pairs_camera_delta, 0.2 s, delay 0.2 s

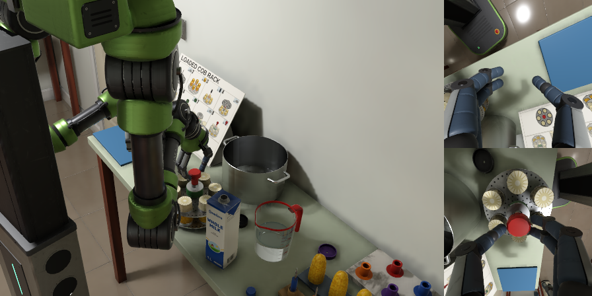R -85 71 1431, -4 83 56, -78 33 -54, 39, tips 0 -28 145, 12 29 147, -12 26 146. L -301 -20 1582, -3 82 57, -11 -57 81, 48, tips 0 33 145, 12 -32 146, -12 -32 147. Base. Camera 1902, 3 -82 -57

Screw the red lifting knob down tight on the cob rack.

R: position x=+0 y=+0 z=+1 rotation rx=+1.4 ry=-23.2 rz=-16.1 grip=-20 thumb thumb_x=+0 thumb_y=+10 thumb_z=-1 index index_x=+0 index_y=-9 index_z=-2 middle middle_x=+0 middle_y=-9 middle_z=-1 | L: position x=+0 y=+0 z=+0 rotation rx=+0.0 ry=+0.1 rz=+0.1 grip=+1 thumb thumb_x=+0 thumb_y=+0 thumb_z=+0 index index_x=+0 index_y=+0 index_z=+0 middle middle_x=+0 middle_y=+0 middle_z=+0 | base forward=+0 left=+0 turn_left=+0.0
